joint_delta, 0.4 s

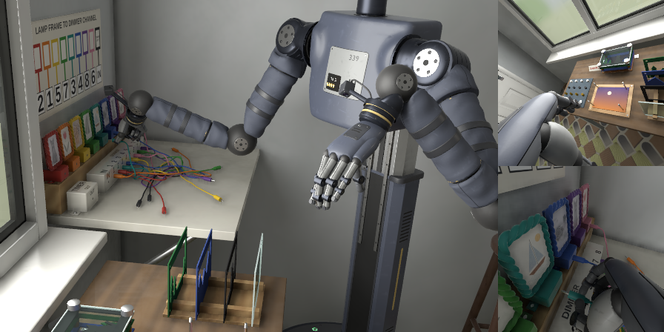R joints 18 15 35 89 -38 -88 99, 422 -649 92, 35 -33 -88, -69 -72 0, 1, tips 19 35 106, 19 56 108, 7 45 63, -10 43 57, -22 42 51. L joints 17 45 2 139 45 -107 33, 423 292 260, 0 0 -100, -100 0 0, 96, tips 15 12 123, 21 -106 124, 4 -106 125, -13 -107 122, -28 -104 102. Torso joints 754. Base. Camera 1150 934 646, -59 -74 -34, -79 61 5

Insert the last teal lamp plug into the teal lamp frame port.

R512507498486499491491499t500505498i501496497m500500500r500500500l500500500 L501500499500500500500500 B500500500
